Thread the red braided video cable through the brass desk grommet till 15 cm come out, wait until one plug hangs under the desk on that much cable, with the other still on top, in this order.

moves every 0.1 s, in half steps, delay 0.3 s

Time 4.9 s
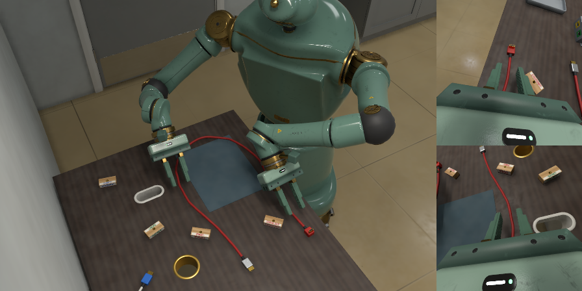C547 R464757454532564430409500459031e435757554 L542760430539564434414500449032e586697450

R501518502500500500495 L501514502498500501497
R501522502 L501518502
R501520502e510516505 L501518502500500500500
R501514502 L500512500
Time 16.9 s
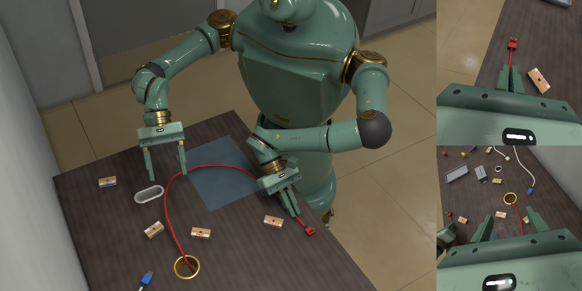C547 R461721431518565426403500477070e438724531 L542765431539564434414500449006e585701449

L500494500500500500504
L499482503
L497462507500500500507
L496440509
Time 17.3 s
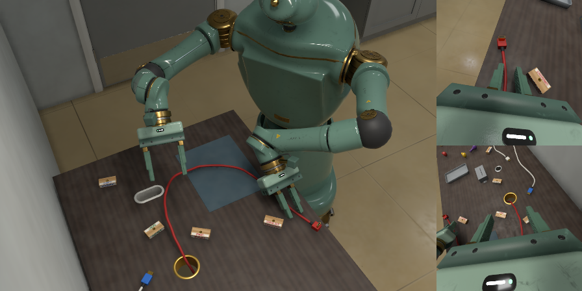C547 R461721431518565426403500477070e438724531 L542765431539564434414500449024e585700449

L506426513500500500510
L523420514e532442514
L547420512500500500511
L571424509
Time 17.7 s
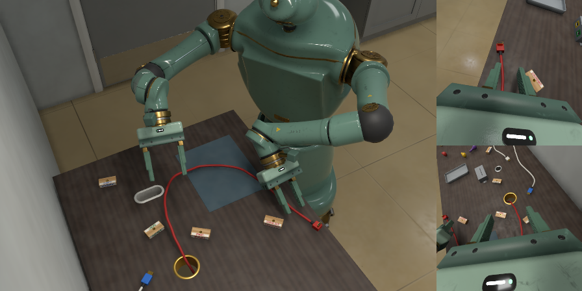C547 R461721430518565426403500477070e438724531 L542757432539564434414500449035e585694451

L582426509500498500510
L585430509
L571442506500500500504
L550462505
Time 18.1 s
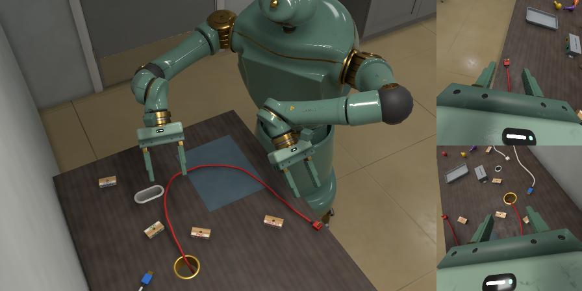C547 R461721430518565426403500477070e438724531 L551741434538564434414500450056e597682454

L528478504501498497500
L513490502
hold
hold
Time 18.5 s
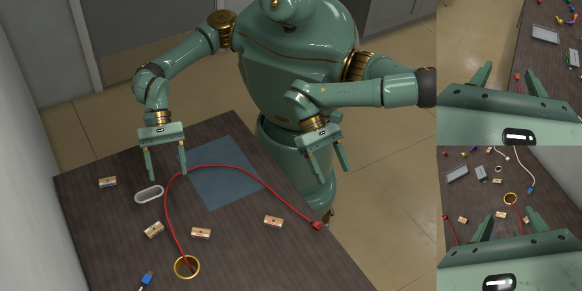C547 R461721431518565426403500477070e438724531 L565729435537565434413499450070e614675459

hold
hold
hold
hold
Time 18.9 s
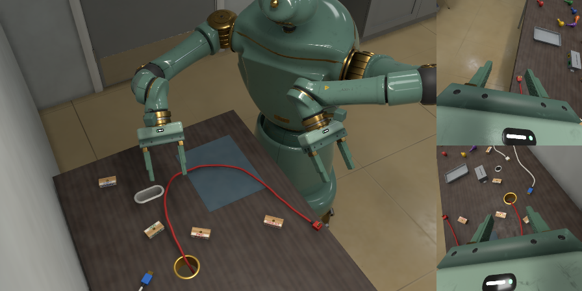C547 R461721430518565426403500477070e438724531 L567728435539564434414500449070e615674460

hold
hold
hold
hold
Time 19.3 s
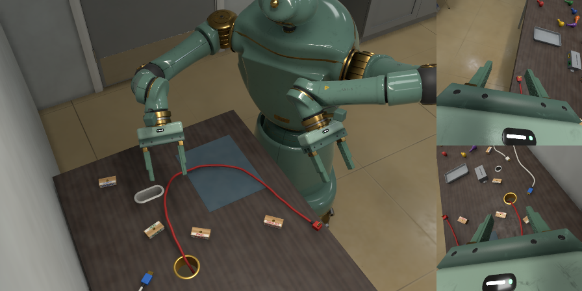C547 R461721430518565426403500477070e438724531 L567728435539564434414500449070e615674460

hold
hold
hold
hold
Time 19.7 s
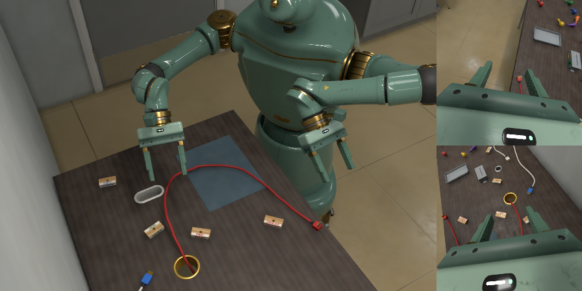C547 R461721430518565426403500477070e438724531 L567728435539564434414500449070e615674460

hold
hold
hold
hold
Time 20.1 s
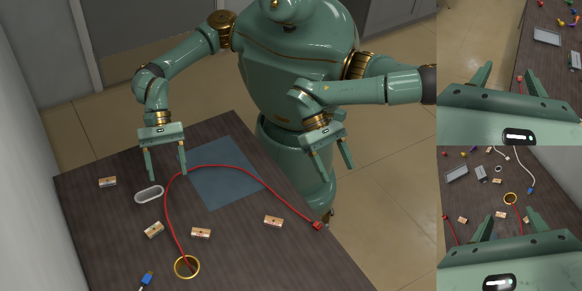C547 R461721430518565426403500477070e438724531 L567728435539564434414500449070e615674460

hold
hold
hold
hold
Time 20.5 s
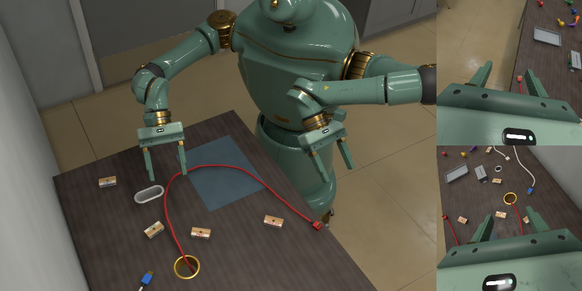C547 R461721430518565426403500477070e438724531 L567728435539564434414500449070e615674460

hold
hold
hold
hold
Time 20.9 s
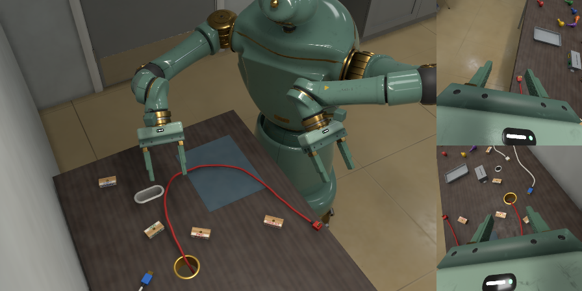C547 R461721430518565426403500477070e438724531 L567728435539564434414500449070e615674460

hold
hold
hold
hold
